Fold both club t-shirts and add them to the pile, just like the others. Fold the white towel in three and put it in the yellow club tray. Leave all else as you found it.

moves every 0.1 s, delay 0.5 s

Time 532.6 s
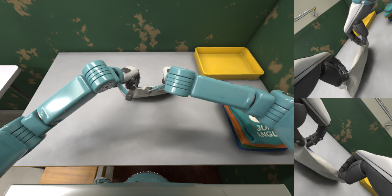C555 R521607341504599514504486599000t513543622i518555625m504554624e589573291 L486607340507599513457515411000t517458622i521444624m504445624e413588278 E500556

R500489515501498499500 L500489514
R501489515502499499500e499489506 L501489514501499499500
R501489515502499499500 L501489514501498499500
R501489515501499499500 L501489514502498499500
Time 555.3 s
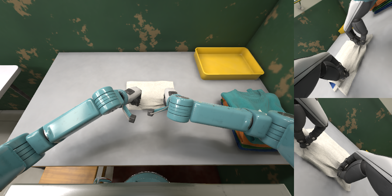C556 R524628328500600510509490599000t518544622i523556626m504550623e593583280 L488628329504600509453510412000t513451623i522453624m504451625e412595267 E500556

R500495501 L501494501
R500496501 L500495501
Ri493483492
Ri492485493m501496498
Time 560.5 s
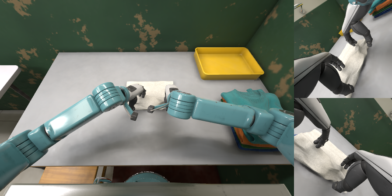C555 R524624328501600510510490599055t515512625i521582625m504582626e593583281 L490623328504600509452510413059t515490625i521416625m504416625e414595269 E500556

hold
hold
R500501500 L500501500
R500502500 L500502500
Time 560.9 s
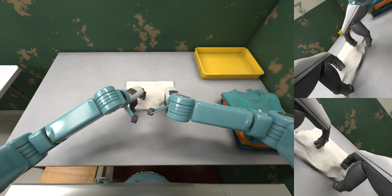C555 R524626327501600510510490599053t515513625i521580625m504581626e593584280 L491626327505599509452510413059t515490625i521416625m504416625e413596267 E500556

R500503500
R500504500 L500502500
R500504500 L500502500
R500504500 L500502500
R500505500 L501502500
L501502500
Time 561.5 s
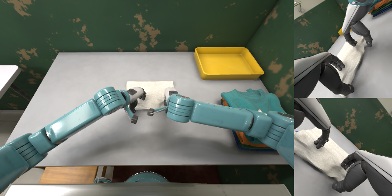C555 R524627327501600510510490599054t515512625i521581625m504581626e593584280 L491627327505599509452510413059t515490625i521416625m504416625e413596267 E500556

L500502501
L500502501
Rt501500500 L500503500
L500503500
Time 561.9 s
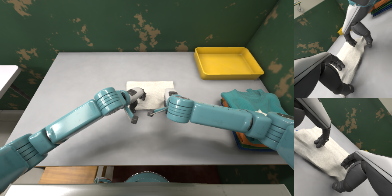C555 R524628328501599510510490599054t515512625i521581625m504581626e593584280 L490627327505599509452510413059t515490625i521416625m504416625e413596267 E500556

Rt501502500i500499500m500499500 Lt501497500i500501500
Rt501507499i500496499m500497499 Lt501492500i500504500m501502500
Rt501513499i499492499m500495499 Lt501486499i500508500m501504500
Rt502516498i499491499m500495499 L500504501t501483498i499510499m500505499
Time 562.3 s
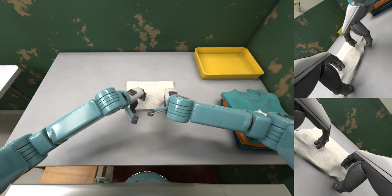C555 R524628328500600509510491599054t515512624i521581625m504581626e593584280 L491628328505599509452510413060t515491625i521416625m504416625e414596267 E500556

Rt502518498i500490499m500494499 L500503501t501481497i499512499m500508499
R501503501t500496501i500502501m500499501 Lt500505500i500498500m500502500
R501503501t499494502i500503501m500501501 Lt500507502i501497501m500503501
Rt499497501i500500501m500499500 L500502500t500503501i501501500m500500501
R501504499t499500501i500496500 Lt500496500i500507499m500501500
R501505499t499499501 Lt500497500i500505500
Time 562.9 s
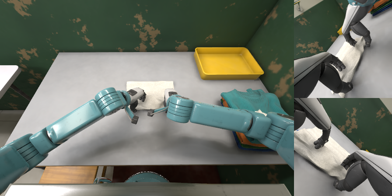C555 R524628327501600509510491599040t515521623i521574625m504577625e593584280 L491628328505600508452510413044t515481624i521423625m504420625e414596267 E500556

L500504500
R501505500 Lt500499500
Rm500499501 Lt500500501
Rt499496501 Lt500501500i500499499m500501500
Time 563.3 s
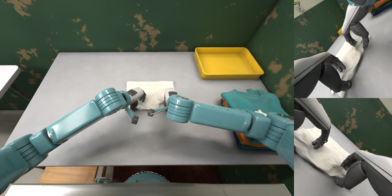C555 R524628328501599510510490599034t516526623i521574625m504576625e593584280 L491628328505599509452510413039t516478624i521425626m504424625e414596267 E500556

Rt499497501i500499500m500496501 Lt500501501i499500500m500505500
Rt499500500i500498500m500499500
Rt500506499i500494499m500498499 L500503501m500504500
R501504500t500509498i500493499m500497499 Lt500495499i500504499m500501500
Rt500507499i500495499m500498499 Lt501489497i500508498m500502499
R501504501t500502500i500499500 Lt501489498
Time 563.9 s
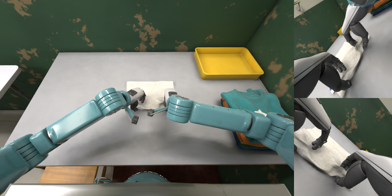C555 R524628328500600510510490599029t516528624i521570625m504573625e593585280 L491628328505599509452510413035t515476624i521429625m504424625e414596267 E500556

Rt500504500i500497500m500498500 Lt501486497i500508498m500504499
R501504500t500503500 Lt501488497i500507498m500504499
Rt500502500 L500502500t500492498i500505499
Rm500498500 L500503500t500498500i500502500m500502500
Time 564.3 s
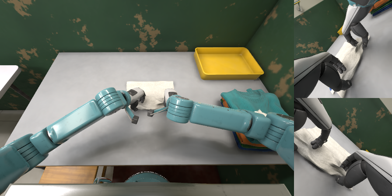C555 R524629328501600510510490599019t516533623i521564624m504570625e592585280 L491628328505600508452510413031t515476624i520431625m504429625e414596267 E500556

R501505499t500499501i500499500 Lt499504502i500499502
Rt500497501i500501500m500499500 L499503500t499506502i500498501m500500501
Lt499506502i500497501
Lt499506502m500500501
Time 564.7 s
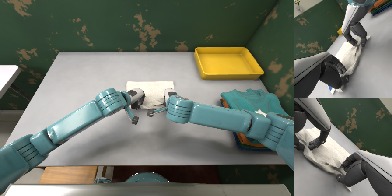C555 R524629328501599510510490599014t516536623i521562625m504568625e592585280 L491629328505599509452510413008t517460621i520441622m504433624e414596267 E500556

Rt500499500i500499500m500499500 Li501498501
Rt500501500i500497500m500498500 L499504500t499507502i501498501m500501501
Rt500506499i500494499m500496500 Li500499501m500503501
Rt501513496i500489497m500494499
Rt501516494i500488496m500494498 Lt499504501m500499500
R501505499t501511496i500491497 Lt500495499i500505498m500501499
Rt500506498i499494498m500498500 L499504499t501489497i500509497m500504499
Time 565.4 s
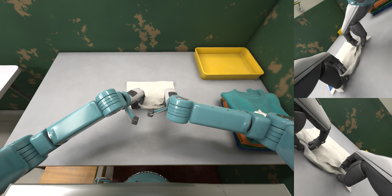C555 R524629328501599511510489599014t516536623i521563625m504567625e592585280 L491629328506599509452511413011t516462622i521438624m504434624e414597266 E500556

Rt500503499i499495498 Lm500504499
Rt501509497i499491497m500497500 Lt502485494i500510496m500506498
Lt501486494i499511496m500505498
Rt502516493i500487495m500496498 L499503500t501485494i499512496m500505499
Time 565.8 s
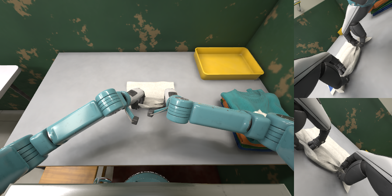C555 R524629328501599511510489599003t516542621i521559624m504562623e592585280 L491629328506599509452511413012t516464622i521438625m504435625e414597266 E500556

Rt502517492i499486494m500495498 L499504500t501484493
Rt502517492i499485494 Lt502484493i499513495m500505499
Lt502483493i499514495
Rt502517492 Lm500505499
L499504501t502483492
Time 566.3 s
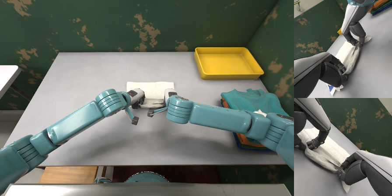C555 R524629328501599511510489599002t516542622i521558624m504560623e592585280 L491629328506599509452511413001t516457621i521442623m504439623e414597266 E500556

Rm501495499 Lt502482492i500515494m500506498
hold
L499504500
Rt502518492i499484494
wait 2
Ri500484494
L499503500
R502504500 L499501501
R501501500m500495498 L499498501
R501497500 L499494501t502481491
R501492500 L500489502i500516494
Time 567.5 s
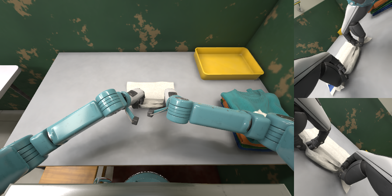C555 R524629328501599511510489599000t515543622i520558625m505559623e592585280 L491629328506599509452511413000t516457622i520442624m504441623e414597266 E500556

R501487502t503519491 L500486503500500501500
R500483503 L500483503m501505498
R499481504 L501480504m501506498
R499480504 L501480504
R500480505i500484493m500495498 L500480505500499501500t501480491
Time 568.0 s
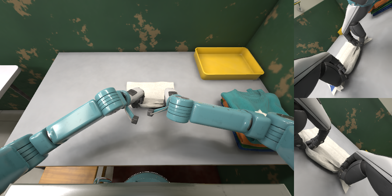C556 R524628328501599510510490599000t515543622i520557625m505559623e592584280 L491627328505599509452510413000t516457622i520442624m504442623e414596267 E500556

R500480506500499499500 L500480506
R500480507e499489510 L501480507
R500480508e499488510 L501481508
R500481509i498485494 L500481508501500500500i498516493
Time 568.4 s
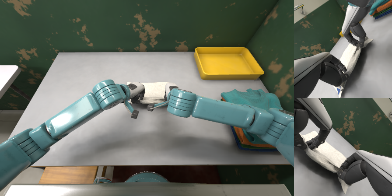C555 R524619329501600510510490599000t515543622i520557625m505559623e592582282 L491618329504599509452510413000t517458622i522443625m505442624e415594271 E500556

R500481510 L500481509501499500500
R500481510501499499500 L501481509
R500481510 L501481509
R500482511 L500482509501499500500
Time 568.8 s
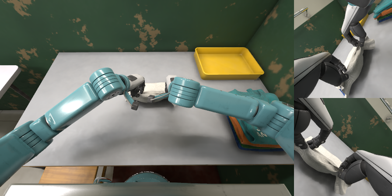C555 R524611332502599510509490599000t516543622i522557624m504559623e592579285 L491611332504600509453510412000t517458622i522443625m505442624e416592275 E500556

R500482511501499499500m500494498 L500482510
R501482511501499498500 L501482510501499499500
R501482511501499498500t503520491 L501482510501499499500
R500482511501499498500i499484493 L500482511502498499500
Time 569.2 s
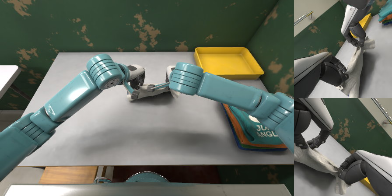C556 R524603336502599511508489599000t516543622i521556625m504558623e591575289 L491603336504599510453510412000t517457622i521443625m505442624e418589280 E500556

R500482511501499498500 L500483511502498499500
R501483512501498498500i498484493e499486508 L501483510501499498500
R501483512501498499500 L501482510501499498500
R501483512501499499500 L501483511501498499500
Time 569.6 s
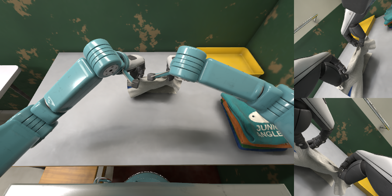C555 R524595341504599512507488599000t516543622i521556625m504558624e589571292 L492595340504599511455512412000t517457622i521443625m505442624e421585284 E500556

R501483512501499498500t503520491 L501483511501498499500
R501482513502499498500 L501483511501499499500
R501483513502499499500 L501483511502499499500
R501483512501498499500 L501483511501498498500
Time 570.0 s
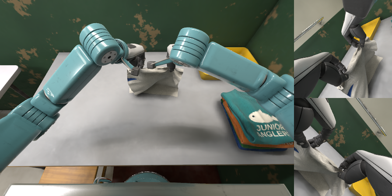C555 R524588346507599513504486599000t515543622i522556625m504558624e588566295 L492587344506599513457515411000t517457622i521443625m505442624e423582288 E500556

R501483512501498498500 L501483511501498498500e503487509
R501483513501499498500 L502483511
R501483512501499498500 L501483511501499499500
R501483512501498499500 L502483511501498498500
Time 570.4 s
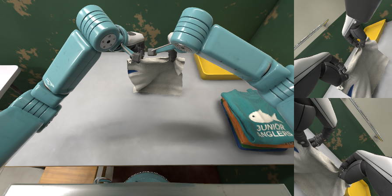C556 R525579352509598516502484599000t515543622i521556625m504558624e586560298 L492579350507599515459517410000t517457622i521443625m505442624e426576292 E500556

R501483513501498499500 L501483511501498498500
R501484513501498498500 L501484511501499498500
R501484512 L502484511501499498500
R501485511501499499500 L502485510e499483507
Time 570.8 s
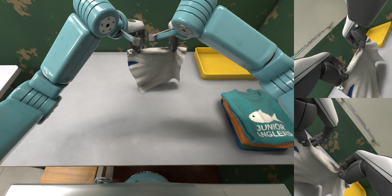C556 R525573357511598517500483599000t515543622i521556625m504558624e585556300 L493572354509598516461519410000t517457622i521443625m505442624e427572295 E500556

R502487510501499499500 L501487509501499499500e495482506
R501491508 L500490507501499499500
R501493506 L501493504501499499500
R501496504500499499500 L501496503
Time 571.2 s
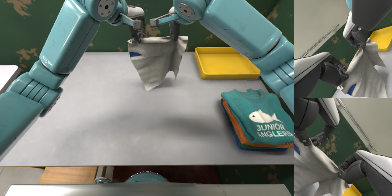C556 R526566362513598518497482598000t515543622i521556625m504558624e583551302 L494565359512598518464521409000t517457622i521443625m505442624e429568298 E500556

R500498502 L500498502
hold
hold
hold
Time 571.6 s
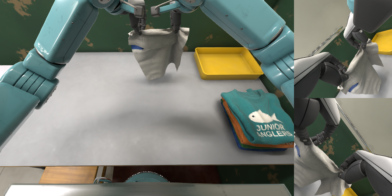C555 R526560366514597519495482598000t515544622i521556625m504558624e581547303 L494560363513597519466522409000t517457622i521443625m505442624e429561301 E500556

hold
L500500500
hold
hold
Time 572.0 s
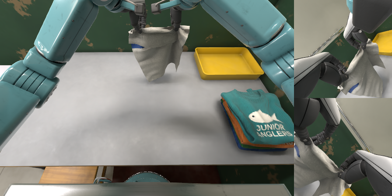C555 R526560367514597519494482598000t515544622i521556625m504558624e581547303 L494559363513597519466523409000t517457622i521443625m505442624e429561301 E500556

hold
hold
hold
hold
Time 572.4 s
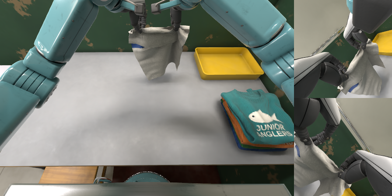C555 R526560367514597519494482598000t515544622i521556625m504558624e581547303 L494559363513597519466523409000t517457622i521443625m505442624e429561301 E500556

hold
hold
hold
hold
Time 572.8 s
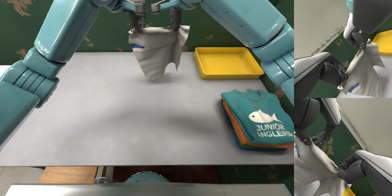C555 R526560367514597519494482598000t515544622i521556625m504558624e581547303 L494559363513597519466523409000t517457622i521443625m505442624e429561301 E500556

hold
hold
hold
R500501499 L500501499
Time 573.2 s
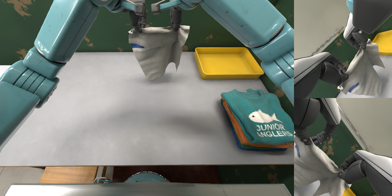C555 R526560367514597519494482598000t515544622i521556625m504558624e581547303 L494559363513597519466523409000t517457622i521443625m505442624e429561301 E500556

R499502497 L499502498
R498504495500501501500 L497504496
R497505494 L496506495500500501500
R496508492501501501500 L495509493
R495510490 L495511490500501501500
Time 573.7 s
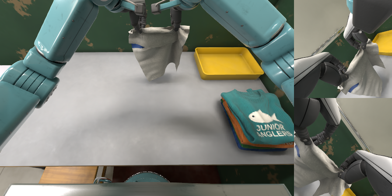C555 R526560367514597519494482598000t515544622i521556625m504558624e581547303 L494559363513597519466523409000t517457622i521443625m505442624e429561301 E500556

R494512487500500502500e504507498 L494513488500501502500
R494513486500501503500 L494514488500501502500
R496514486 L495515488
R496515485500501502500 L496515487499501501500
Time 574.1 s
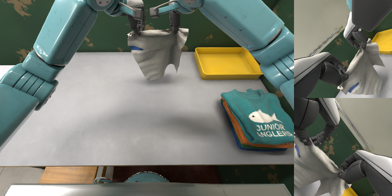C556 R525562365513597519496481598000t515544622i521556625m504558624e581548303 L493561361512597520466523409000t517457622i521443625m505442624e428563300 E500556

R496516485498500502500 L496516487498501502500
R497515486497500502500 L497516487498500502500
R498515486 L498516487497500502500
R498516486498500501500 L498515488497500502500
